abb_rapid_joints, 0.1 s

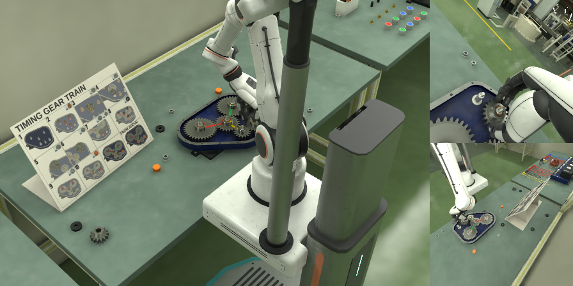R joints 26 26 118 -51 78 130, 360 -272 61, 0 0 -100, -94 -35 0, 50, tips 21 30 176, 34 100 178, 9 101 178, -14 57 88, -30 56 80. Torso joints 540. Base. Camera -569 937 1322, 51 -54 -67, -73 -68 0
MoveAbsJ [26.1,26.2,117.7,-50.8,78.4,130.0], vmax, fine, tool0;
g_MoveTo 49.6;
Set_thumb [21.5,29.7,176.3];
Set_index [33.9,100.4,177.5];
Set_middle [8.6,100.7,177.9];
Set_ring [-13.9,57.2,88.3];
Set_little [-30.4,56.3,80.1];
Set_torso [540.0];
Set_base [0.0,0.0,0.0];

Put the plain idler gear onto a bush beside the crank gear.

MoveAbsJ [26.1,26.2,117.6,-50.8,78.5,130.0], vmax, fine, tool0;
g_MoveTo 47.5;
Set_thumb [21.5,32.0,176.3];
Set_index [33.9,100.2,177.6];
Set_middle [8.6,100.9,178.1];
Set_ring [-13.9,57.2,91.3];
Set_little [-30.9,56.8,81.2];
Set_base [-0.1,-0.1,0.0];
